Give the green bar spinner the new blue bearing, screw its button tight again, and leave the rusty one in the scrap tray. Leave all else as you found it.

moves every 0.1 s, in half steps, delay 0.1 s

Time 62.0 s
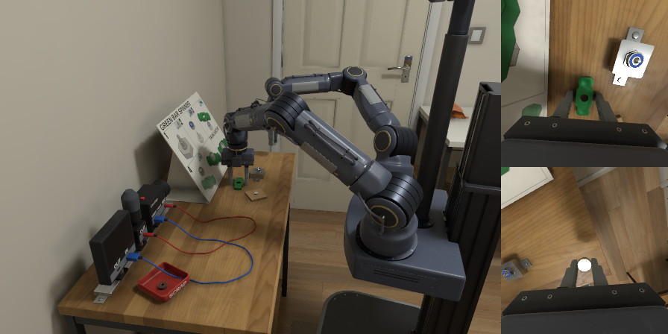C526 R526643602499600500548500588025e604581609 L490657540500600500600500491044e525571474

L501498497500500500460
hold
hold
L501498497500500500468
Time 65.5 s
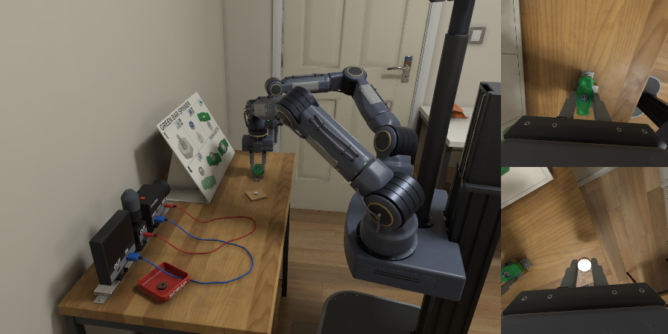C526 R526643602499600500548500588025e604581609 L508651557500600500600500491030e533570485

hold
hold
hold
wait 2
L501486497
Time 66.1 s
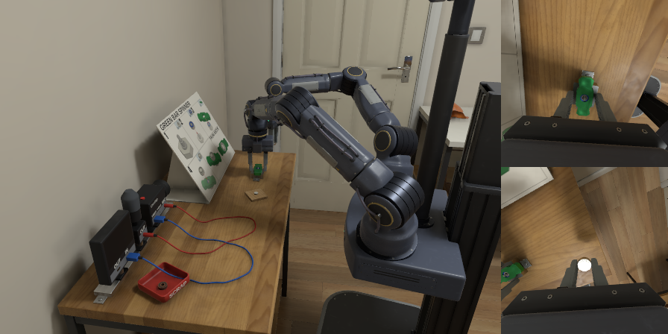C526 R525643602499600500548500588025e604581609 L508651557500600500600500491042e533571485

L501466497
R498498488502498499500 L499450479
R492496471502494499500 L496448446
R481496445500486500500 L492456412
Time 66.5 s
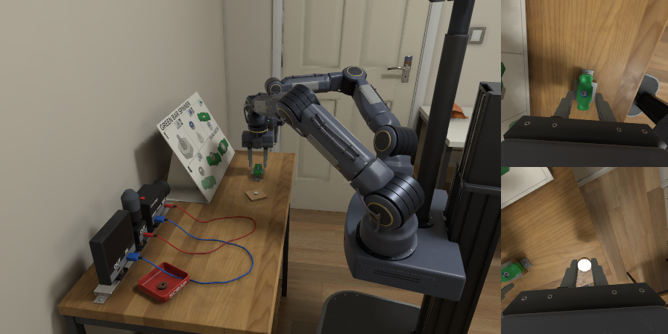C526 R525643601500600500548500588025e603581608 L508644555500600500600500491042e533565480

R472496421500480500500 L492470393
R467496406500478500500e445508483 L493480388
R464494398500476500500e440510479 L491484384
R465494400500476500500e438510475 L493484388
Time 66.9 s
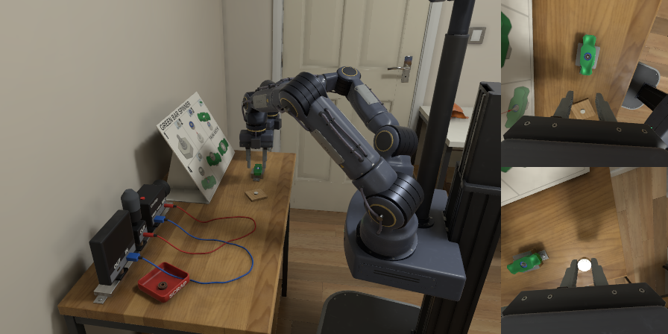C526 R519643585500600500535500594025e593581605 L506639533500600500600500491042e534555461

R464494398500476500500e434508468 L492484386
R466498404500478500500e436508467 L492484391
R470504413500480500500e440512468 L492486393
R476512432500486500500 L494488411
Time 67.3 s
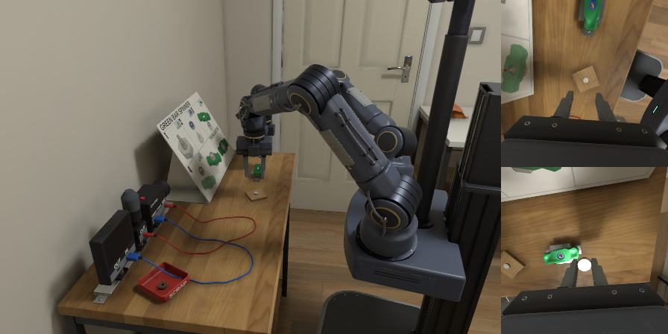C526 R511642565500600500519499598025e580583599 L504636511500600500600500491042e539548444

R484516455 L497492437
R493514479 L497494467
R499506492 L500496487
R501500497
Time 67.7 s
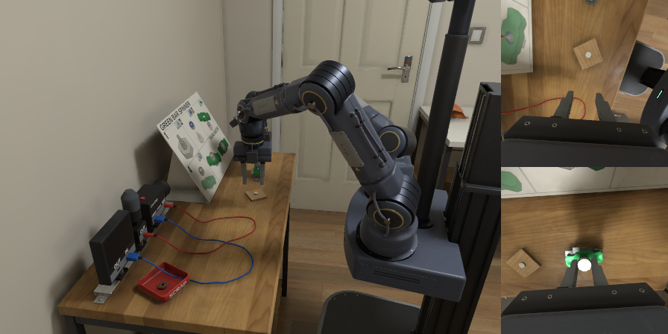C526 R508646557501600501515499599025e575584596 L503634499500600500600500491042e542546438

hold
hold
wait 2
R503498501
L503500501
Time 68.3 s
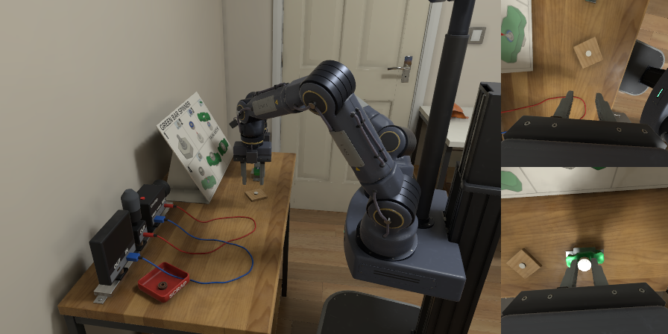C526 R508645557500600500515500599025e575584596 L503634499500600500600500491042e542546438

R503500501
hold
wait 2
R501500497
R501504497
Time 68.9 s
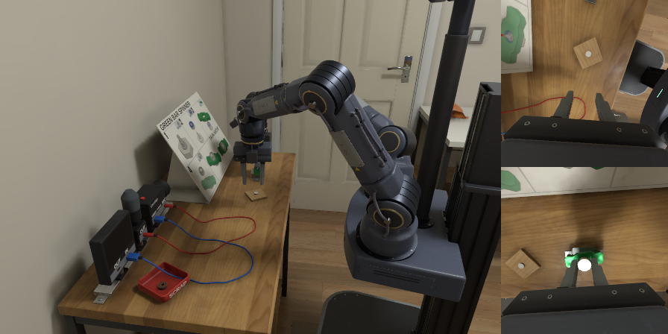C526 R508646557500600500515500599025e576584596 L503635500500600500600500491042e541546438

R502508499
R502508499
R502506499
R502506499
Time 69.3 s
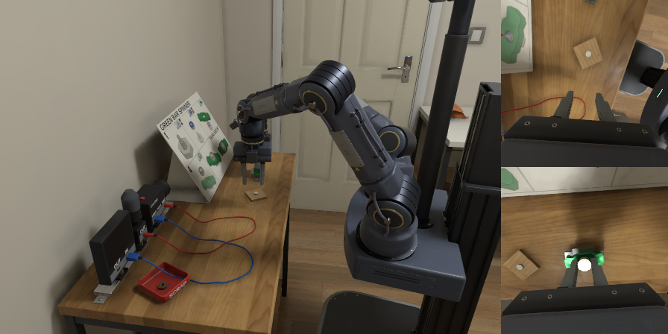C526 R508647557500600500515500599025e575585597 L503635500500600500600500491042e541546438

hold
hold
R502500499500548500500
R502500499500596500500e504484494
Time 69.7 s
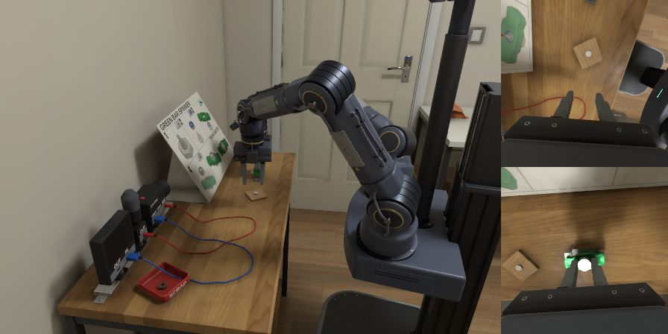C526 R508648557500600500517500599025e576584596 L503635500500600500600500491042e541546438

R502500499500620500500
R502500499500624500500e503480490
R502500499500622500500
R502500499500624500500
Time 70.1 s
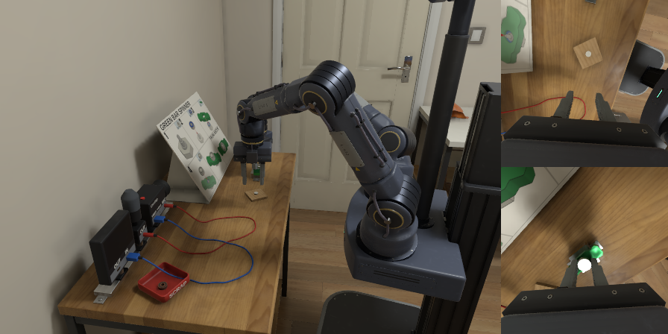C526 R508648557500600500585500553025e577580594 L503635500500600500600500491042e541546438

R502500499500624500500e502476487
R502500499500622500500
R502500499500622500500
R502500499500624500500e500478483
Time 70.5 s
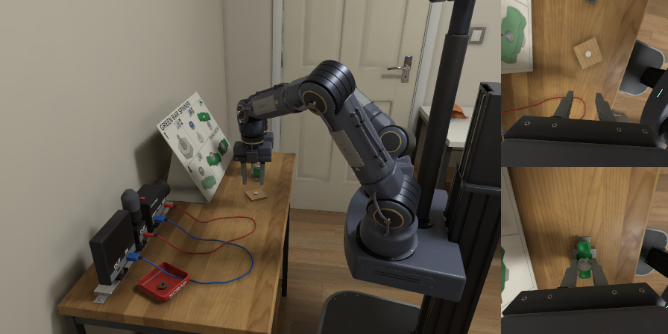C526 R508648557500600500598500479025e577576592 L503634500500600500600500491042e541546438

R502500499500622500500
R502500499500624500500
R504500499500622500500e500480481
R504500499500624500500
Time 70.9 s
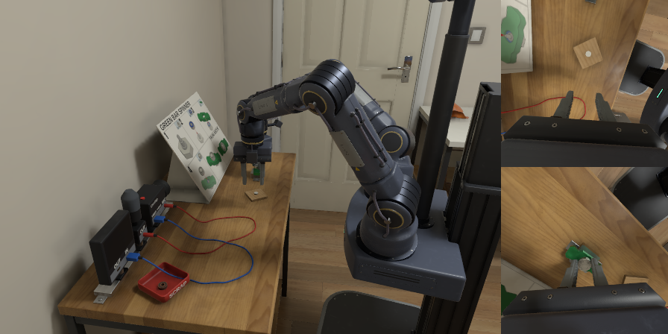C526 R508648557500600500547500412025e578570588 L503635500500600500600500491042e541546438

R502500499500624500500
R502500499498624501500
R502500499498622501500e498482482
R502500499500622500500
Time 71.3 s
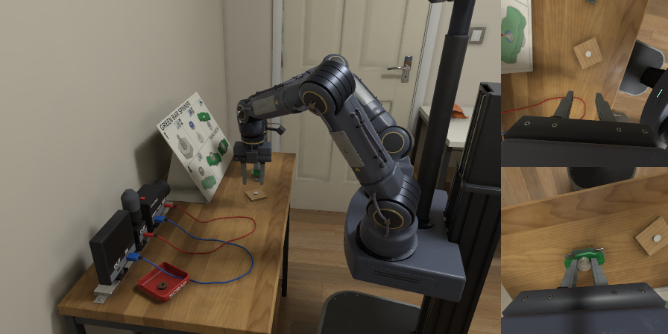C526 R508648557500600500452500412025e578564583 L503635500500600500600500491042e541546438

R502500499500624500500
R502500499500620500500e498484477
R502500499500622500500
R502500499500624500500
